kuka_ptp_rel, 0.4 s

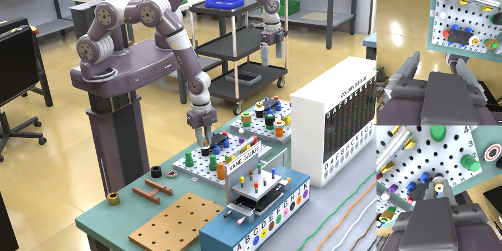R joints -17 39 36 83 1 22 41, 440 -69 74, 0 0 -100, -41 -91 0, 22. L joints 34 29 17 95 0 39 -34, 404 424 215, 0 0 -100, 0 -100 0, 94. Torso joints 829. Base. Camera 1440 -1141 892, -63 63 -46, 74 67 -10

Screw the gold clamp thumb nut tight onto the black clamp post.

R: PTP_REL {A1 0.02, A2 -0.09, A3 0.06, A4 0.14, A5 -0.05, A6 -0.25, A7 12.89}
R: GRIP(12.2)
